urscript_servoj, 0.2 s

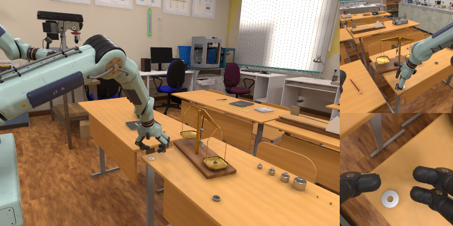R joints -13 67 8 77 144 -29 -81, 748 64 37, 33 24 -91, 73 -68 8, 40, tips 0 -32 159, 15 30 160, -15 30 160. L joints 40 -17 5 146 70 66 -64, 468 260 444, 81 -54 -22, -54 -84 6, 152, tips 0 92 177, 15 -91 178, -15 -91 178. Torso joints 506. Camera 210 -836 538, 55 79 -28, 82 -57 3
servoj([-0.2186, 1.1607, 0.1403, 1.3476, 2.5103, -0.5031, -1.4147]) # right
rq_move(189) # right
set_thumb([0.000, -0.032, 0.159]) # right
set_index([0.015, 0.030, 0.160]) # right
set_middle([-0.015, 0.030, 0.160]) # right
servoj([0.6965, -0.3033, 0.0858, 2.5438, 1.2226, 1.1488, -1.1218]) # left
rq_move(0) # left
set_thumb([0.000, 0.092, 0.177]) # left
set_index([0.015, -0.091, 0.178]) # left
set_middle([-0.015, -0.091, 0.178]) # left
set_torso([0.506])

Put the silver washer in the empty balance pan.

servoj([-0.2128, 1.2115, 0.2101, 1.1989, 2.6529, -0.8301, -1.4110]) # right
set_index([0.015, 0.031, 0.160]) # right
set_middle([-0.015, 0.031, 0.160]) # right
